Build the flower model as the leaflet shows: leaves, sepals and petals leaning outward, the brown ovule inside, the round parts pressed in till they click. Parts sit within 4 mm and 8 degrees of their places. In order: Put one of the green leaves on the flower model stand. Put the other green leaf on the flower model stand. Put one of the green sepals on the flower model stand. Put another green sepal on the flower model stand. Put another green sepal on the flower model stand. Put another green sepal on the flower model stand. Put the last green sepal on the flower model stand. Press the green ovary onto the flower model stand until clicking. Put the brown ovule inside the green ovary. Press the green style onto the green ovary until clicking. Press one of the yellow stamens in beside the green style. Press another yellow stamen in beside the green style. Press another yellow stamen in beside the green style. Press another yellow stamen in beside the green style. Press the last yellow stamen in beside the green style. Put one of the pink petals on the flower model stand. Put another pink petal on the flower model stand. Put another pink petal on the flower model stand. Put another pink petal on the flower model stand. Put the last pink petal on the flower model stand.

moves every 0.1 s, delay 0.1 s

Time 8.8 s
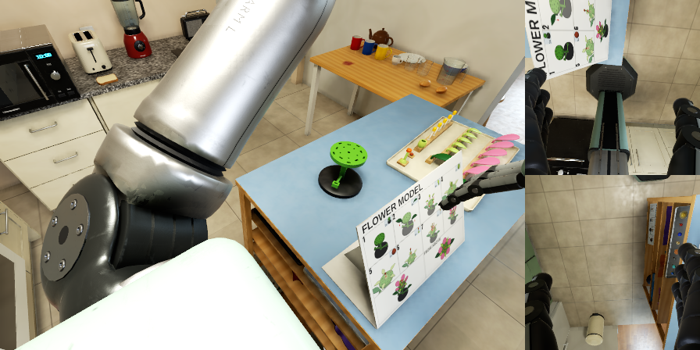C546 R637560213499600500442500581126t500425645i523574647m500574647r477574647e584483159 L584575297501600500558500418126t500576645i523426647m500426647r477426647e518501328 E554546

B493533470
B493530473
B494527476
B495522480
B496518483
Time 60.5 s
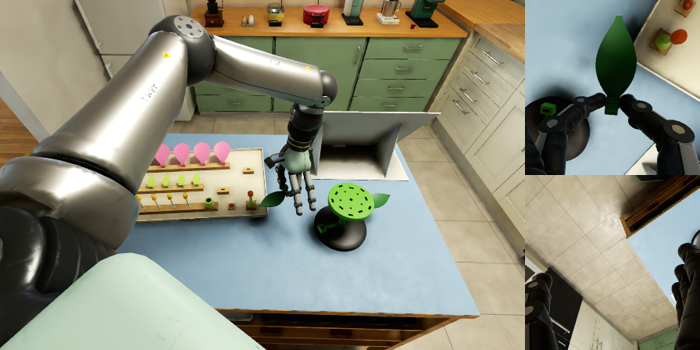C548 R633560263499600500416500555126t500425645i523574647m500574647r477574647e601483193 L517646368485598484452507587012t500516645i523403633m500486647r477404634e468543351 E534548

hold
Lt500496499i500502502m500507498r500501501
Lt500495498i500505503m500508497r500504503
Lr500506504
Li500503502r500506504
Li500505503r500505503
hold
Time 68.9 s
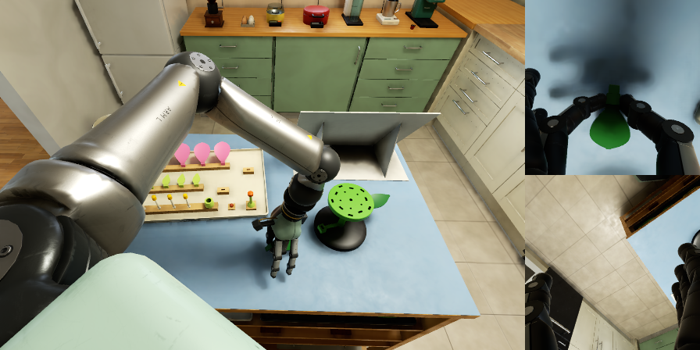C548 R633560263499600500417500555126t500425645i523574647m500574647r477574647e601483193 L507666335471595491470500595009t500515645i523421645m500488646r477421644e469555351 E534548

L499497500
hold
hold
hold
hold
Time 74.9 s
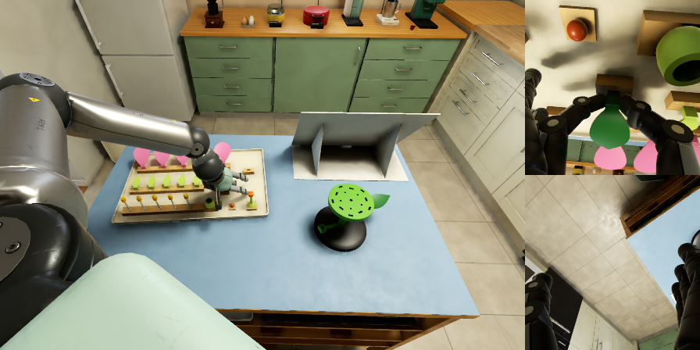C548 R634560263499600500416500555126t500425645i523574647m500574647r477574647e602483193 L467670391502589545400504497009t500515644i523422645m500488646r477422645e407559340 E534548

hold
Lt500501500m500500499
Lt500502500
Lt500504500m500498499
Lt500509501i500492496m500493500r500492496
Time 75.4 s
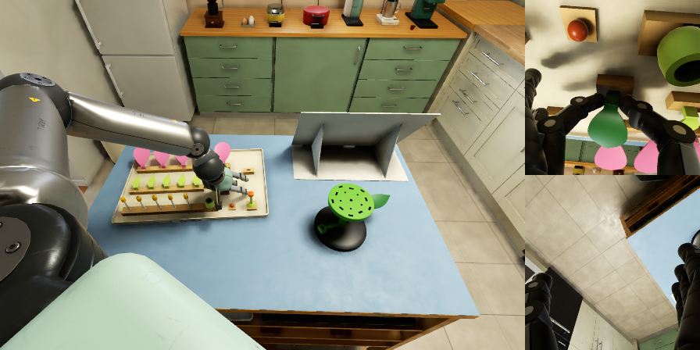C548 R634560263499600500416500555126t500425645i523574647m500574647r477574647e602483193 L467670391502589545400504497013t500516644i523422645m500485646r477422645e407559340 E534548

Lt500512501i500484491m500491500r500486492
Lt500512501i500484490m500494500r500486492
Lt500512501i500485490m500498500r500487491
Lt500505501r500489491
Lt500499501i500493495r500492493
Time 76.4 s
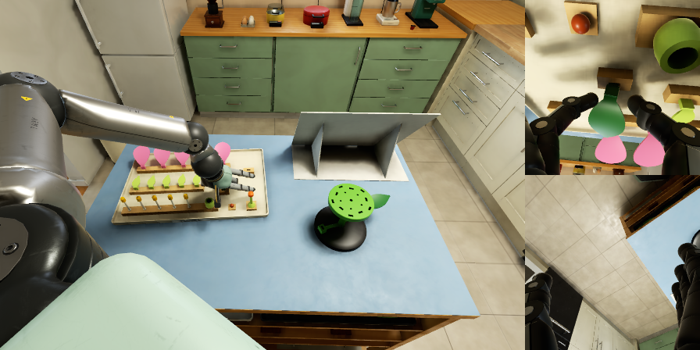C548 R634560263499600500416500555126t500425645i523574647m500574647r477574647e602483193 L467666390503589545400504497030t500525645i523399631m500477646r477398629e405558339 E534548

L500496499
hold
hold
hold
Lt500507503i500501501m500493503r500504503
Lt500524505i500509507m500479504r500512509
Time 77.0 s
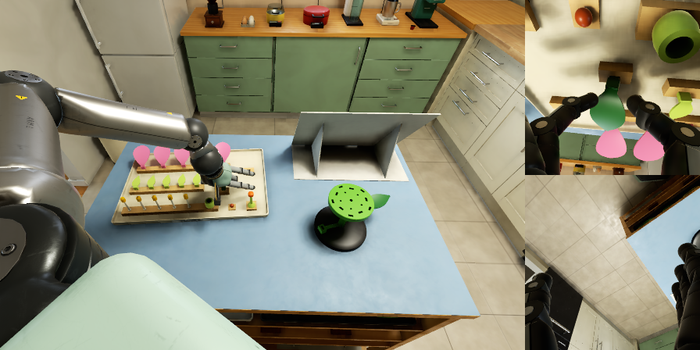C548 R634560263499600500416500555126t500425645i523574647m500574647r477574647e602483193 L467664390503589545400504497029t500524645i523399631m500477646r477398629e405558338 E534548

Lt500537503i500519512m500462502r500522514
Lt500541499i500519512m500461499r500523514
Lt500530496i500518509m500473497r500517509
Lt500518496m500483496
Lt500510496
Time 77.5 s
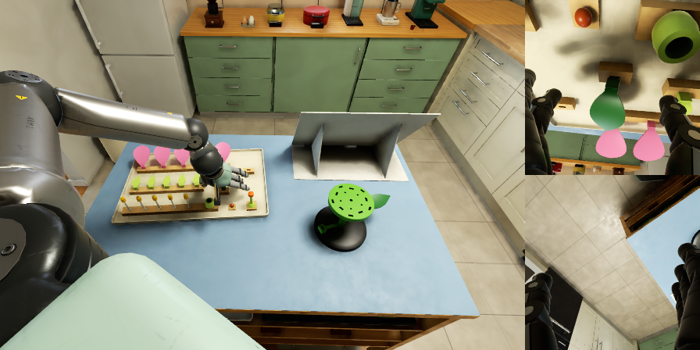C548 R634560263499600500416500555126t500425645i523574647m500574647r477574647e602483193 L467664390503589545400504497114t500566648i523420644m500434649r477422645e405558338 E534548

Lt500506498
L500497500499500500500t500502498i500502500m500501499r500502500
L500489505490499500500t500497499i500505500m500505500r500506500
L499481511481499501500t500492500i500508500m500508500r500508500
L498481514475499501500t500490500i500510500m500510500r500510500
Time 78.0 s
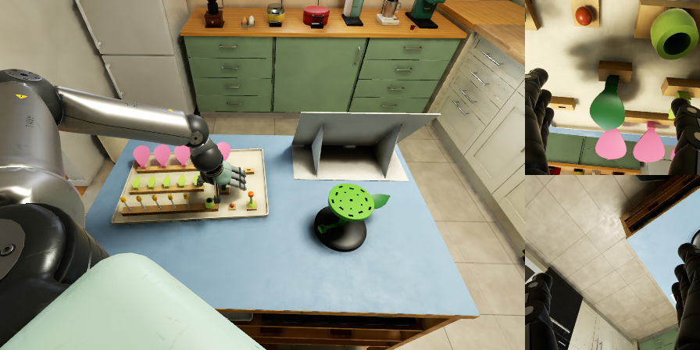C548 R634560263499600500416500555126t500425645i523574647m500574647r477574647e602483193 L467663391502592539400504496126t500573645i523429647m500429647r477429647e406557339 E534548

L499485516472499501500t500490500i500510500m500510500r500510500
L499489515472499501500t500492500i500510500m500510500r500510500
L500495513475499500500t500494500i500510500m500510500r500510500e559499522
L500500509480499500500t500494500i500511500m500511500r500511500e560504518
L501499506489499500500t500494500i500511500m500511500r500511500e542505510
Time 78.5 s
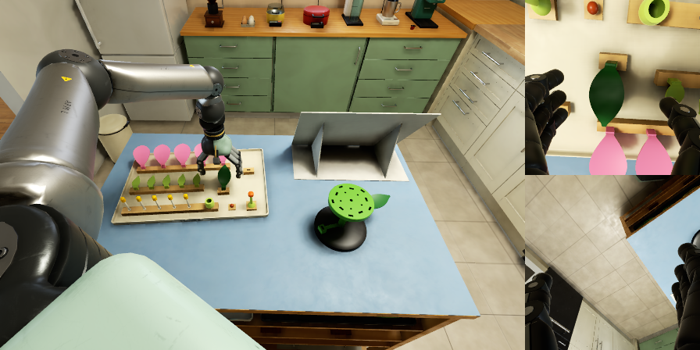C548 R634560263499600500416500555126t500425645i523574647m500574647r477574647e602483193 L466657398501600492400501494097t500560646i523444647m500445647r477444647e426553349 E534548

Lt500493500i500511500m500511500r500511500
Lt500492500i500511500m500512500r500511500
Lt500491500i500504500m500505500r500505500
Lt500490500i500504500m500505500r500505500
Lt500490500i500504500r500504500
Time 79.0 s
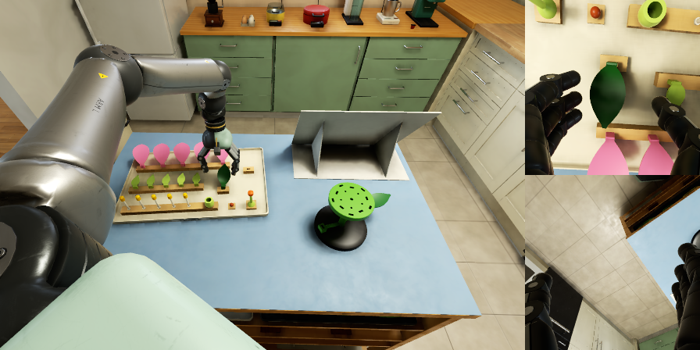C548 R633559263499600500416500555126t500425645i523574647m500574647r477574647e601483193 L466656400501598482400500493072t500551646i523460647m500461647r477460647e436553351 E534548

Lt500490500r500503500
Lt500498499i500503499m500504499r500503499
Li500501500m500501500r500501500
L499498498t500499499
Lt500496500i500502500m500501500r500501500
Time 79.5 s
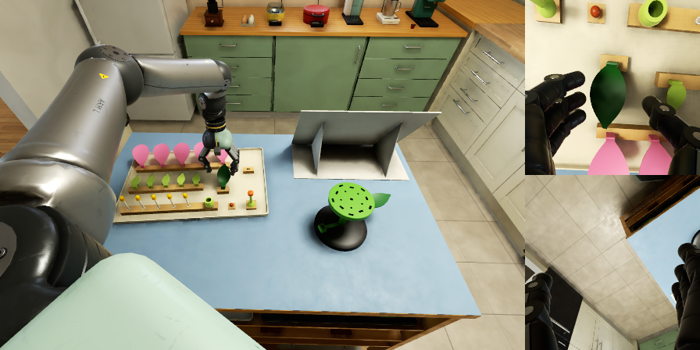C548 R633559263499600500416500555126t500425645i523574647m500574647r477574647e601483193 L466656400501598482400500493059t500542645i523464647m500464646r477464646e436553351 E534548

Lt500489499i500506499m500505499r500505499
Lt500498500i500500499m500499500r500499500
Li500498500m500498500r500498500
hold
hold
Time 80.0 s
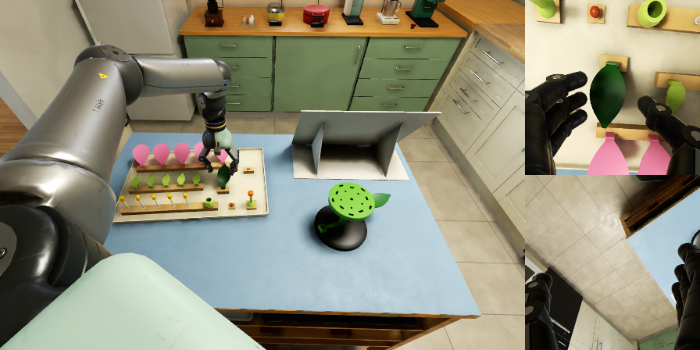C548 R633559263499600500416500555126t500425645i523574647m500574647r477574647e601483193 L466656400501598482400500493054t500537645i523465646m500465646r477465646e436553351 E534548

hold
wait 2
L503505500500501506500
L506512500500501511500
L506514499500500508500
L502511499500500503500
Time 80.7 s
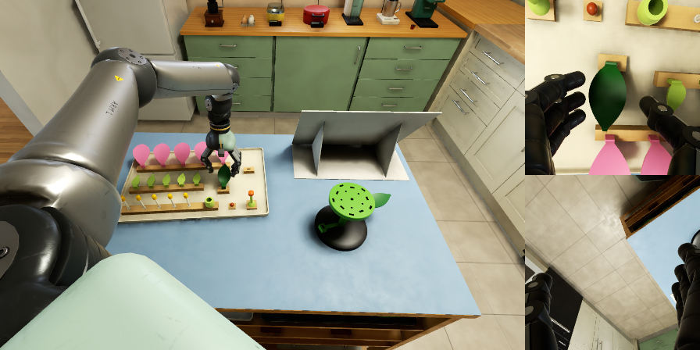C548 R634559263500600500416500555126t500425645i523574647m500574647r477574647e602483193 L467659400493598482400492494057t500538645i523464646m500464646r477463646e444555352 E534548

L499508499
L498505498
hold
hold
L501499499t500498500i500502500m500502500r500502500
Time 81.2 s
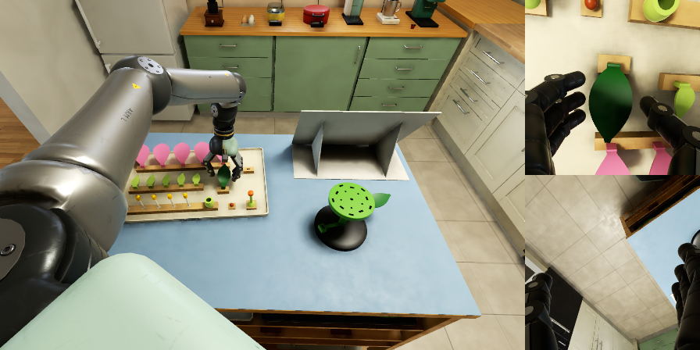C548 R633559263499600500416500555126t500425645i523574647m500574647r477574647e601483192 L467663400491598482401489494057t500538645i523464646m500464646r477463646e447558352 E534548

Lt500495500i500505500m500505500r500505500
hold
Lt500495500i500505500m500505500r500505500
Lt500495500i500505500m500505500r500505500
Lt500498500i500501500m500501500r500501500
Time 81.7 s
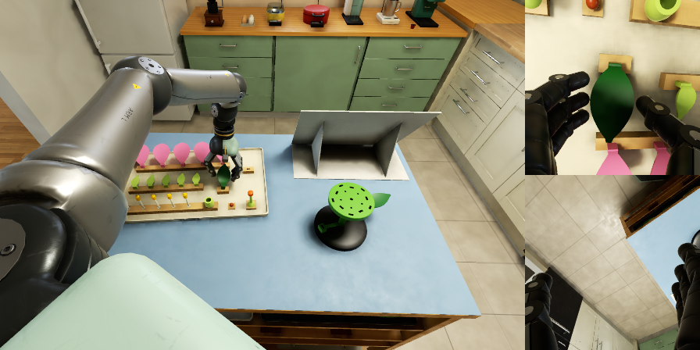C548 R633559263499600500416500555126t500425645i523574647m500574647r477574647e601483193 L467663400491598482401489494048t500534645i523469647m500468646r477468646e447558352 E534548

Lt500495499i500503500m500502500r500502500
Lt500495499m500503500r500502500
Lt500494499
L500495498i500502499m500505499r500502499
L501490498r500502500
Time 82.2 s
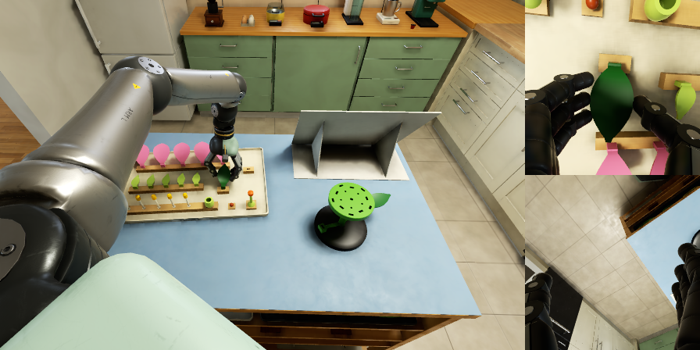C548 R633559263499600500416500555126t500425645i523574647m500574647r477574647e601483193 L467663400491598482401489494043t500530644i523473647m500470647r477472646e447558352 E534548

L501485499i500502500m500506499r500502500
L501483498
L501488498
hold
Lm500505499
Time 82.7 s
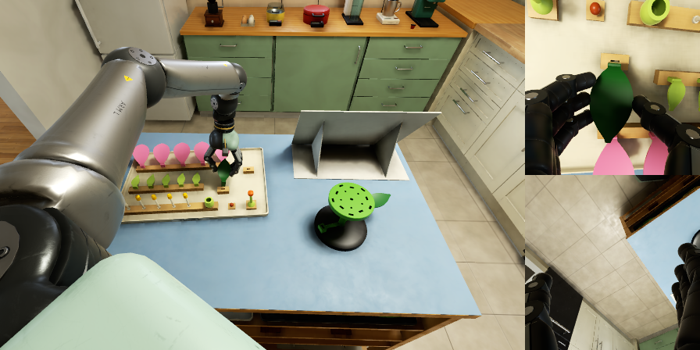C548 R633559263499600500416500555126t500425645i523574647m500574647r477574647e601483193 L468657400491598482401490494042t500530644i523475646m500470647r477474646e445555352 E534548

L499499499t500497500
L500497498500501500500t500498500i500499500m500504499r500499500
L503487496500505500500
L506476493500512499500t500498500
L513473488500524499500
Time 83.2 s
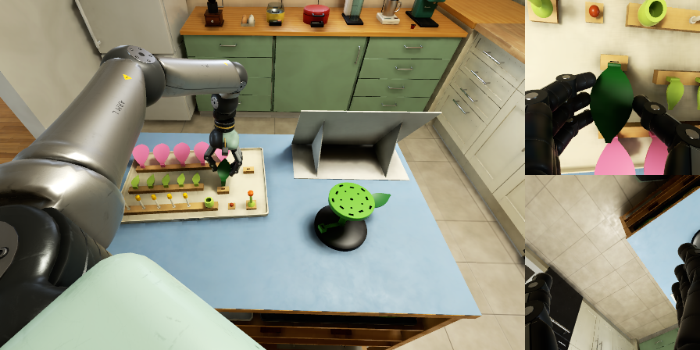C548 R633559263499600500416500555126t500425645i523574647m500574647r477574647e601483192 L469655399490598482401489497042t500530645i523474646m500470647r477474646e445553352 E534548

L518478482500535499500m500505499
L522483480499541499500t500497499e504480499
L523487479499543499500e506481499
L524491479499543498500e507484499
L522493479499543498500e505485498
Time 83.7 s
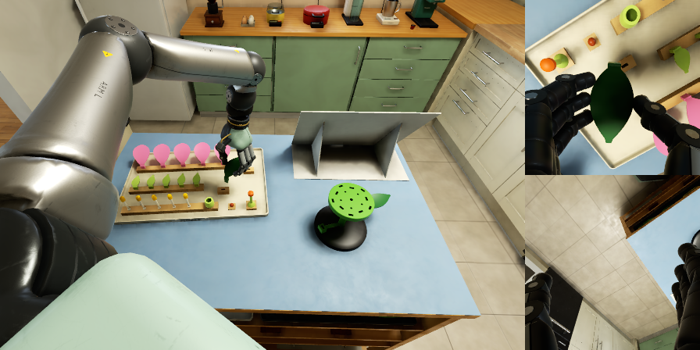C548 R634560263499600500416500555126t500425645i523574647m500574647r477574647e602483193 L479645391483598491419491558042t500530645i523474646m500470646r477473646e443543352 E534548

L522494479499543499500t500496499i500501500r500501500
L522494479498544499500t500495499m500505499
L522495479498544499500m500506499
L522497479499543499500
L522498479498543499500t500496500m500505500
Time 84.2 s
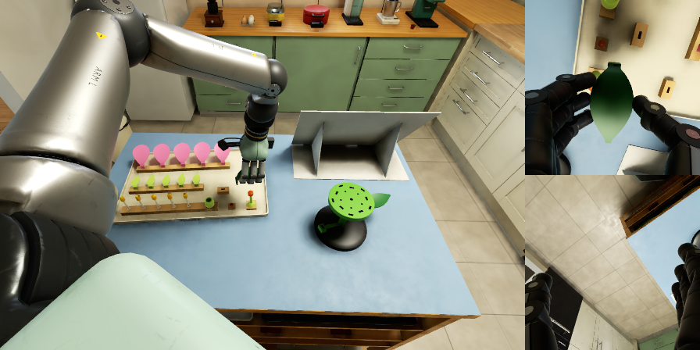C548 R633559263499600500416500555126t500425645i523574647m500574647r477574647e601483193 L491642381483598504488494599042t500530645i523475646m500470646r477474646e445535351 E534548

L521498480498543499500t500497500m500504500e506498500
L522498480498544499500t500498500i500499500r500499500e505498500
L521499479498544499500m500504499e506499500
L522499479499544500500t500499499e504506502
L522499480499544500500i500499500e505506502
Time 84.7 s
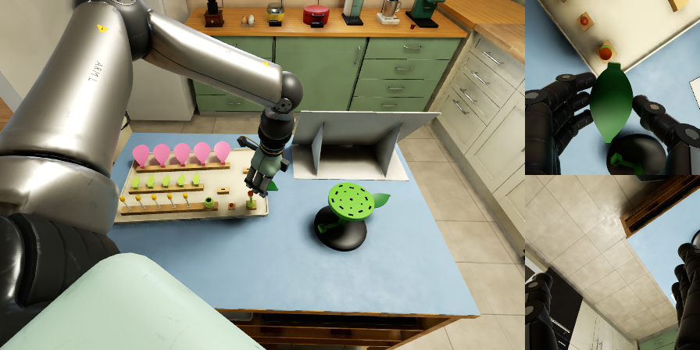C548 R633559263499600500416500555126t500425645i523574647m500574647r477574647e601483193 L503641370491599513565496576042t500530645i523474646m500469647r477473646e447533350 E534548

L521501480499543500500r500499500e505508502
L522501480499543500500t500497500m500504499r500500501e508506501
L521502480499544501500t500495499i500501500m500505499r500501500e509503501
L521501481499544500500t500494499i500502500r500502500e511500500
L521503480499544500500e515497499
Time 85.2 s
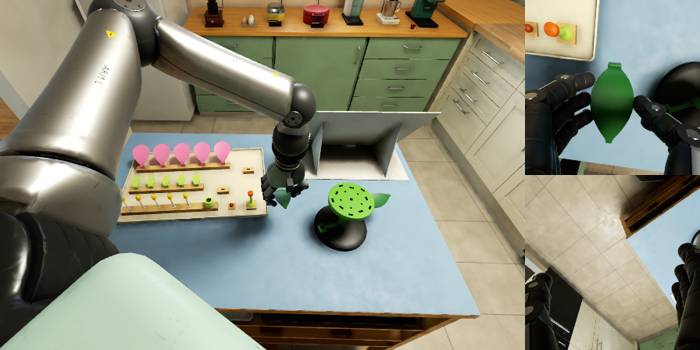C548 R633560263499600500416500555126t500425645i523574647m500574647r477574647e601483193 L516642359501599515600498503042t500530645i523474646m500470647r477473647e451535351 E534548

L522504480500544501500t500496500i500501500e518497499
L522505481500544501500t500497500i500499500r500499500
L521506481500542500500t500498500m500504500e511511502
L519508483500539500500t500499500e511513502
L515511485500534500500i500499500r500499500
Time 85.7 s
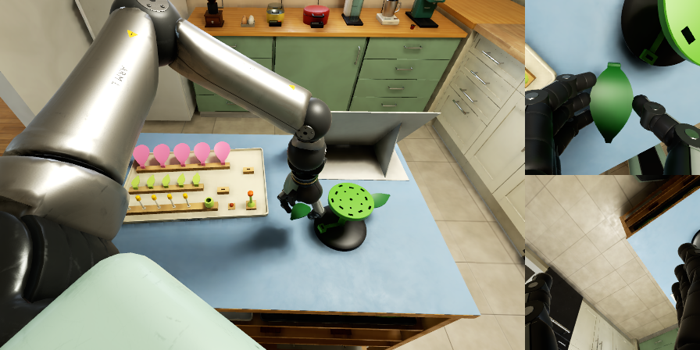C548 R633560263499600500416500555126t500425645i523574647m500574647r477574647e601483193 L528645349510599510570501428042t500530645i523475646m500470647r477474646e458536351 E534548

L510515490500523500500m500503499
L506517493500513499500i500499500
L502511497500506499500
hold
Lt500499500
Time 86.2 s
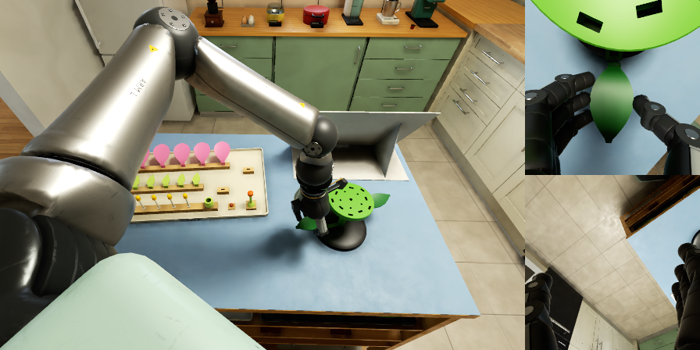C548 R633560263499600500416500555126t500425645i523574647m500574647r477574647e601483193 L534652344513599506538501407043t500530645i523473646m500470647r477473646e463541351 E534548

L498499499r500499500
hold
hold
hold
L498500500
hold
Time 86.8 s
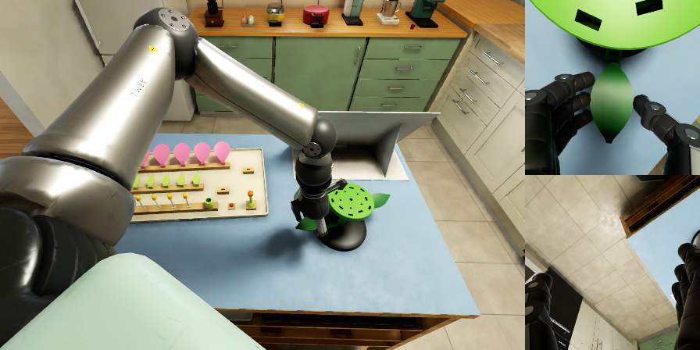C548 R633560263499600500416500555126t500425645i523574647m500574647r477574647e601483193 L534652344513599506537501407043t500531645i523473646m500470647r477472646e463541351 E534548

Lt500498499
hold
hold
L505500502t500496499i500501500m500505500r500501500
L509501503t500495499i500502500r500502500
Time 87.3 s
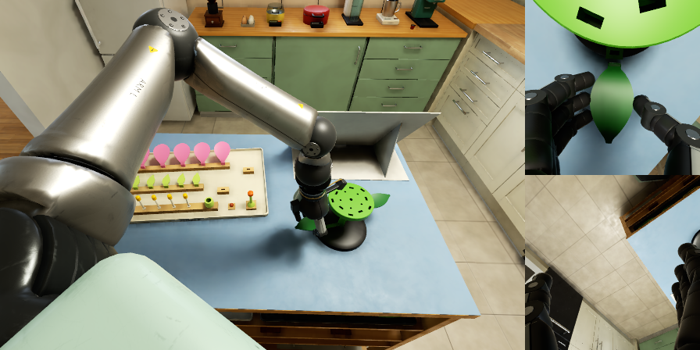C548 R633560263499600500416500555126t500425645i523574647m500574647r477574647e601483193 L534653344513599506538501407043t500530645i523473646m500470647r477472646e463541351 E534548

L506501502t500494499m500506499
L501501501t500495499m500505499
L499502500t500497500
L499502499t500498500i500499500m500504499
L499504499r500499500
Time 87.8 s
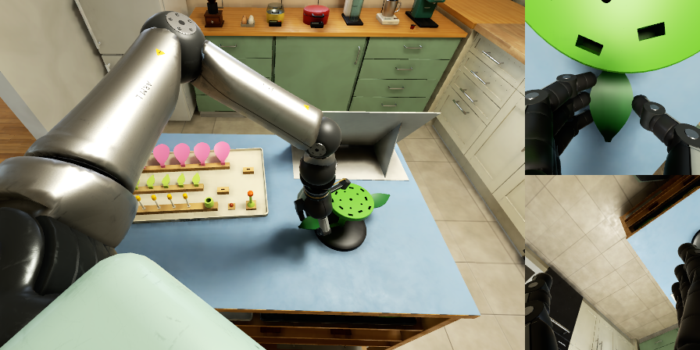C548 R633560263499600500416500555126t500425645i523574647m500574647r477574647e601483193 L536654346513599506538501407042t500530645i523475646m500470647r477474646e465542351 E534548

L499505499t500498499
hold
L500500500t500499499i500499500
Lt500499500
L499499499t500498500
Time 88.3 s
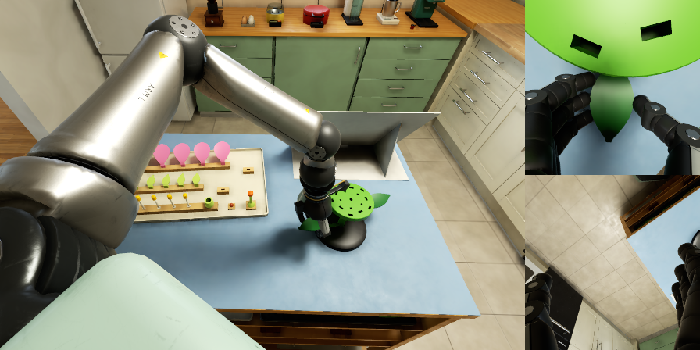C548 R633560263499600500416500555126t500425645i523574647m500574647r477574647e601483193 L536655346513599506538501407043t500531645i523474646m500470647r477473646e466543351 E534548

Lt500495499i500502500m500506499r500502500
L499502499t500494499
L500504500
L500504500t500496499m500505499r500500499
L499503500t500498500i500499500m500503500r500499500
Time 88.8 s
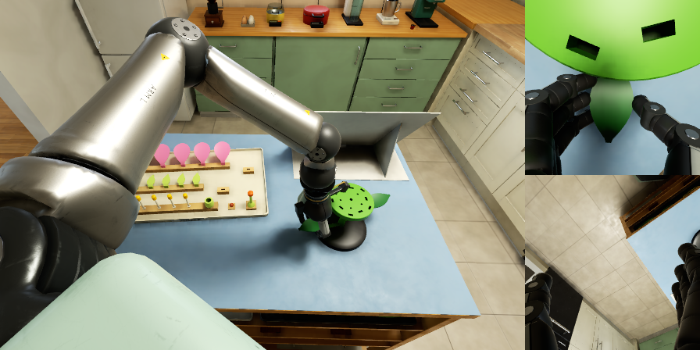C548 R633560263499600500416500555126t500425645i523574647m500574647r477574647e601483193 L537657346513599506537501407042t500530645i523475646m500470647r477475646e466544351 E534548

Lt500499500m500501500
L499502500t500501500m500499500
hold
Lt500501500i500499500m500499500r500499500
Lt500502500i500498500m500499500r500498500
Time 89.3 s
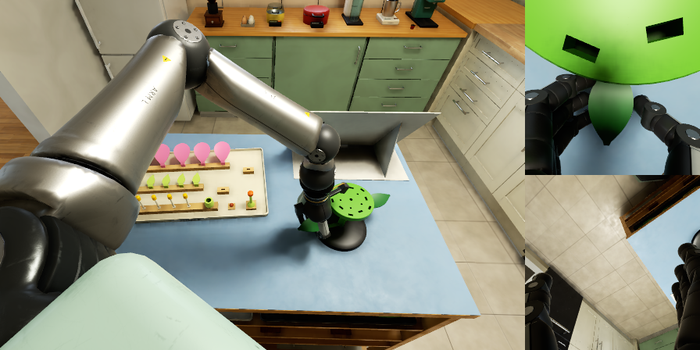C548 R633560263499600500416500555126t500425645i523574647m500574647r477574647e601483193 L536658346513599506537501407044t500531645i523474646m500469647r477474646e466545351 E534548

Lt500504500i500496500m500497500r500496500
Lt500507500i500491500m500494500r500491500
Li500491500
Lm500497500r500494500
hold
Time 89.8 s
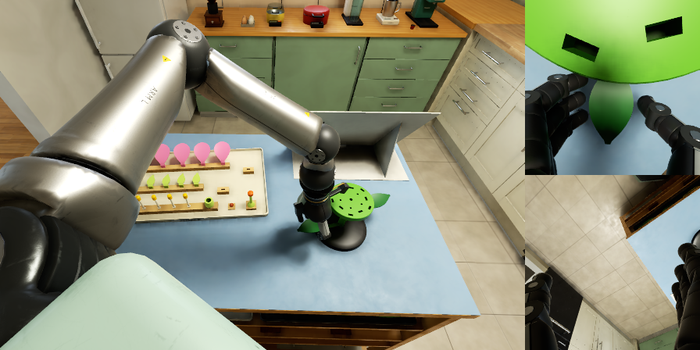C548 R633560263499600500416500555126t500425645i523574647m500574647r477574647e601483193 L536658346513599506538501407055t500536645i523466646m500464647r477466646e466545351 E534548

hold
L499497499
L498486500500498500500
L494475502500493500500
L484477507500480500500
L474485513500467501500t500498500i500502500m500502500r500502500
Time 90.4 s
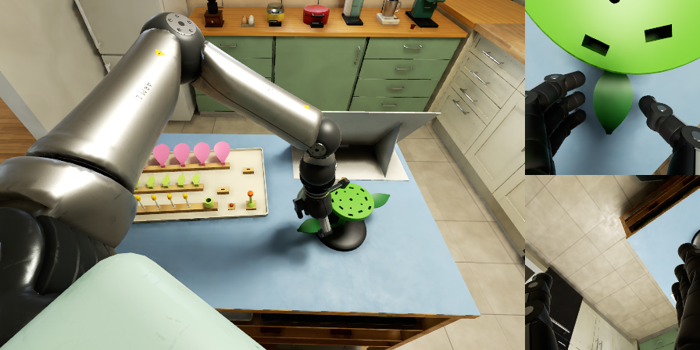C548 R633560263499600500416500555126t500425645i523574647m500574647r477574647e601483193 L536652346513599507542501409056t500538645i523464646m500463647r477464646e464541351 E534548

L469491517499459501500t500495500i500505500m500505500r500505500e481498501
L467496517499457502500t500491500i500508500m500509500r500508500
L467499517499456502500t500495500i500505500m500505500r500505500
L467500518499456501500t500495500i500505500m500506500r500505500
L467501518499457501500t500499500i500500501m500501500r500500501
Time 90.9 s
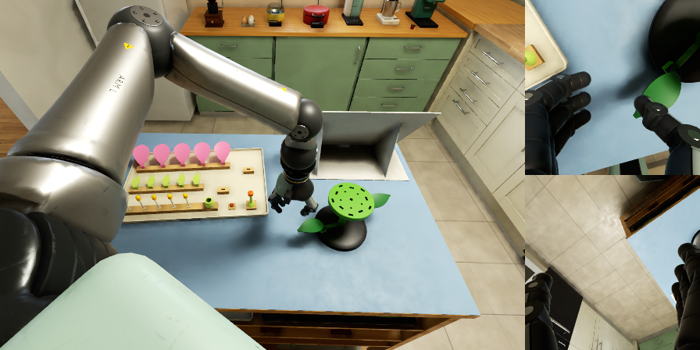C548 R633560263499600500416500555126t500425645i523574647m500574647r477574647e601483193 L520648355504599511592501461044t500532645i523470646m500470647r477470646e453541352 E534548

L467501517499456500500t500496499i500502500m500503499r500502500
L467501517499456500500t500498500m500502500e480505499
L467502517499456500500m500501500e482503498
L468502517499457500500t500496499i500503499m500503499r500503499
L467502518499456500500t500500501i500501500m500501500r500501500
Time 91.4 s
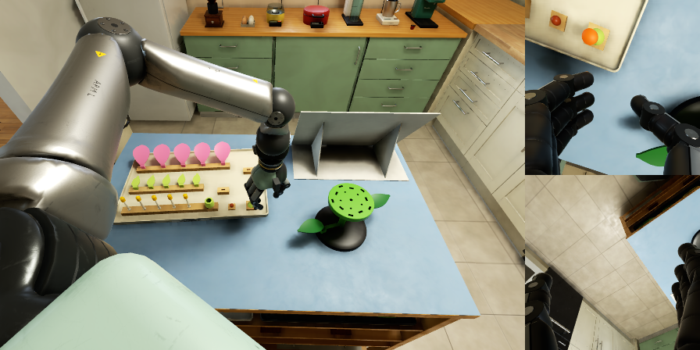C548 R634560263499600500416500555126t500425645i523574647m500574647r477574647e602483193 L502649365496600508591500542038t500529645i523472647m500473647r477472647e440544351 E534548

L468502518500456500500t500497500i500501500m500502500r500501500
L466504517500456500500t500500501m500500501
L467504517500457499500i500501500r500501500
L467504517500456499500t500501500
L467503517501456499500e480504494
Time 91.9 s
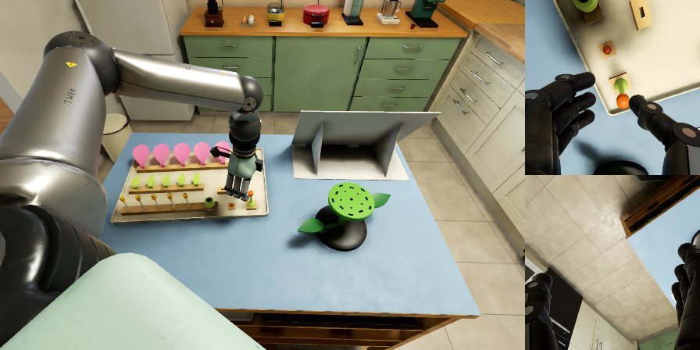C548 R633559263499600500416500555126t500425645i523574647m500574647r477574647e601483193 L484651375494600501530501595035t500527645i523474646m500474647r477474646e427548349 E534548

L467503517501456499500
L467504517501456499500
L467505517501457499500
L467505517501456499500
L467505517502456499500
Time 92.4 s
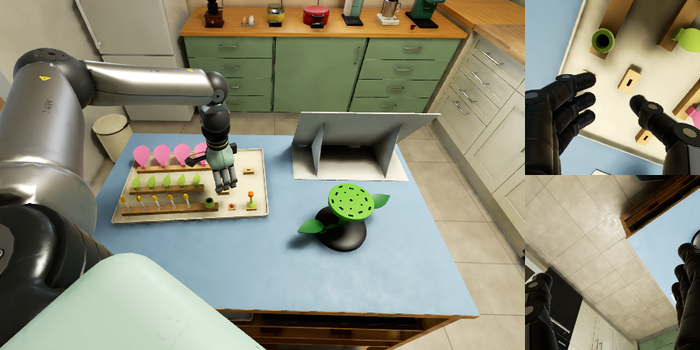C548 R634560263499600500416500555126t500425645i523574647m500574647r477574647e602483193 L466654385497600498449501586035t500527645i523474646m500474647r477474646e416553345 E534548

L468505517502457500500
L468505517502457500500
L471506514502461500500m500500499e494503498
L474506512502466500500
L481505510502474500500
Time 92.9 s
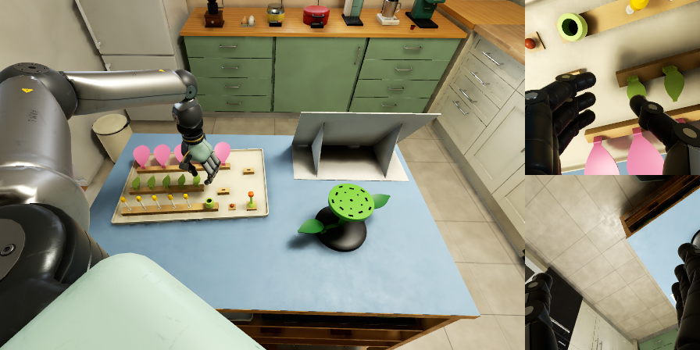C548 R634560263499600500416500555126t500425645i523574647m500574647r477574647e602483193 L449658395500600499403500523035t500528645i523474646m500475647r477474646e410556341 E534548

L486506506501481501500
L493503503500490501500
hold
hold
hold
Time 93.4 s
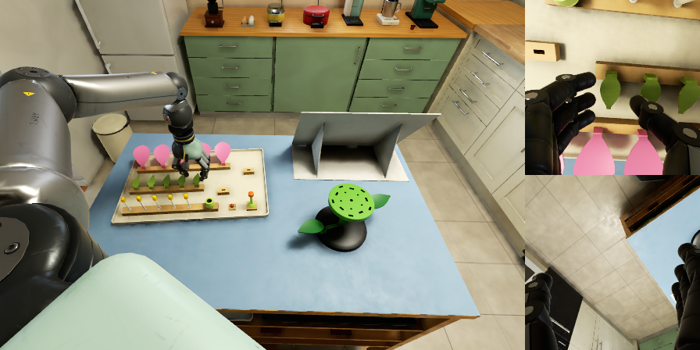C548 R634560263499600500416500555126t500425645i523574647m500574647r477574647e602483193 L443661398500600499400500493035t500528645i523474646m500474646r477474646e409558341 E534548

hold
hold
hold
L501498498
hold
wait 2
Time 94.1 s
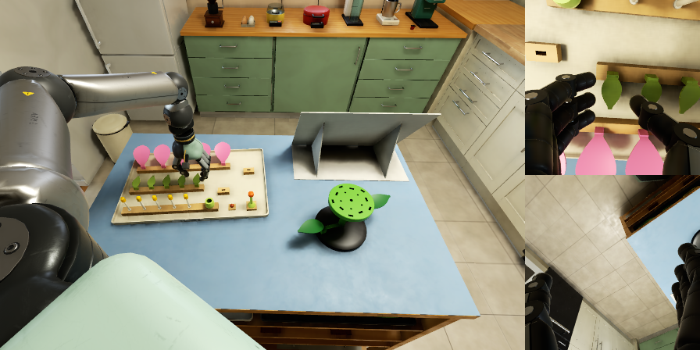C548 R634560263499600500416500555126t500425645i523574647m500574647r477574647e602483193 L443660398500600499400500494035t500528645i523474646m500474646r477474646e409558341 E534548

L500506499
L500512499
L500514499
L500512499
L500509499
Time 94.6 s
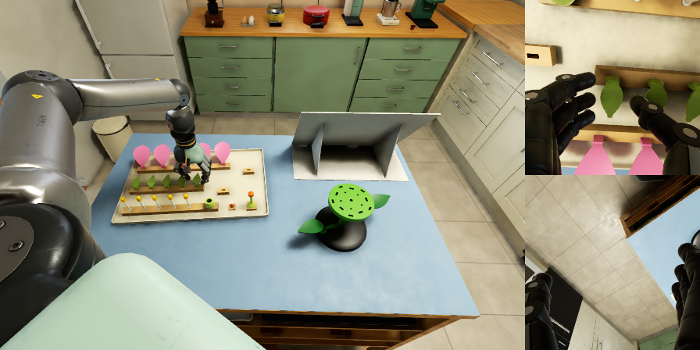C548 R634560263499600500416500555126t500425645i523574647m500574647r477574647e602483193 L443666398500600499400500494035t500528645i523474646m500474646r477474646e410559341 E534548

L500505498
L500501498
hold
L500499499t500498499i500501500m500501500r500501500
Lt500495499i500504500m500504500r500504500
Lt500495500i500504500
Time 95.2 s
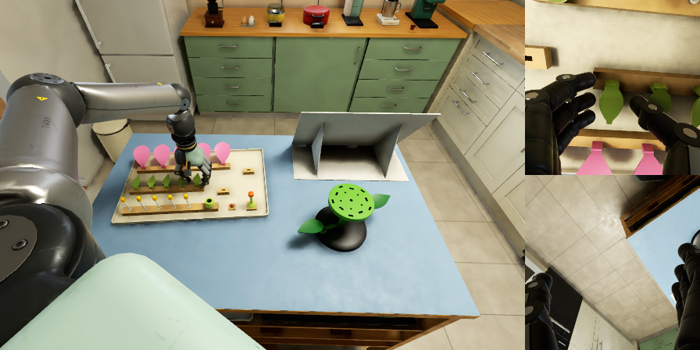C548 R634560263499600500416500555126t500425645i523574647m500574647r477574647e602483193 L443668398500600499400500494034t500527645i523475646m500475646r477475646e411561342 E534548

Li500504500m500504500r500504500
Lt500496500i500504500m500504500r500504500
Lt500499500i500499500m500499500r500499500
Lt500496499i500501500m500501500r500501500
Lt500495499i500502500m500502500r500502500
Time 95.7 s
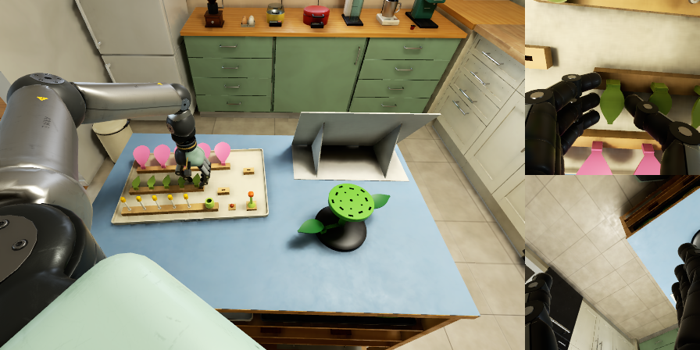C548 R634560263499600500416500555126t500425645i523574647m500574647r477574647e602483193 L443668398500600499400500494025t500522645i523479646m500479646r477479646e411561342 E534548

hold
L500495499t500496499m500504499
L500490499i500502500m500505499r500502500
L500485499
L500483498t500497499
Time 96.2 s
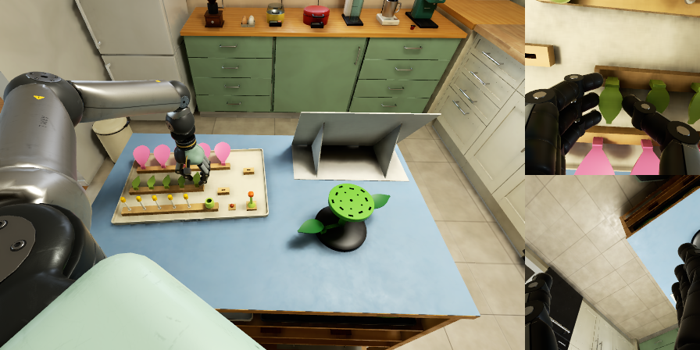C548 R634560263499600500416500555126t500425645i523574647m500574647r477574647e602483193 L443665398500600500400500494022t500519644i523482646m500479647r477482646e411560341 E534548

L500488498t500496499i500501500m500505499r500501500
hold
Lm500506499
hold
L501497498
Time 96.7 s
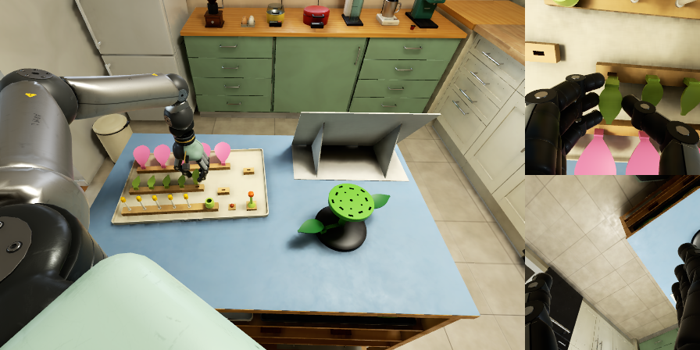C548 R634560263499600500416500555126t500425645i523574647m500574647r477574647e602483193 L443662398500600500400500494022t500519644i523483646m500479647r477483646e409558341 E534548

L508488497500502500500
L519478495500504499500
L536473490500507499500
L552472487500510500500e519489511
L561475485500512500500e528486514
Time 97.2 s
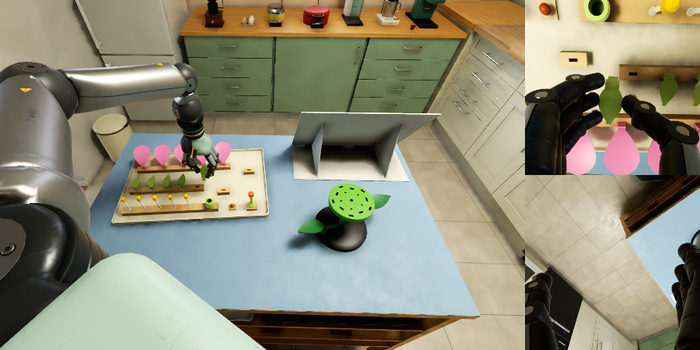C548 R634560263500600500416500555126t500425645i523574647m500574647r477574647e603483193 L455653395501600500400501502022t500519644i523483646m500479647r477483646e410556341 E534548

L563477485499513499500e535483515
L564479484499513499500e539479515
L565479483499514499500e544480514
L565480483499514499500e546485512
L566482484499513499500e551482509
